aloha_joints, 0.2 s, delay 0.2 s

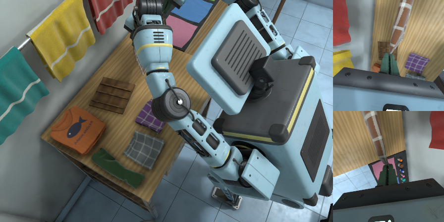R joints 155 23 -79 64 89 -105 -50, 649 -188 1089, 37 0 -93, 93 0 37, 4. L joints 161 3 -90 48 99 -98 -43, 647 37 1091, 38 -1 -93, -93 0 -38, 2. Torso joints 231. Base. Camera 180 563 1811, 26 -40 -88, -86 -51 -2
[2.815, 0.046, -1.575, 0.844, 1.725, -1.704, -0.759, 0.02, 2.708, 0.410, -1.372, 1.111, 1.549, -1.830, -0.866, 0.03, 0.231, 0.000, 0.000, 0.000]

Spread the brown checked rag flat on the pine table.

[2.766, 0.085, -1.589, 0.926, 1.717, -1.667, -0.720, 0.04, 2.638, 0.470, -1.421, 1.236, 1.555, -1.750, -0.807, 0.04, 0.231, 0.000, 0.000, 0.000]
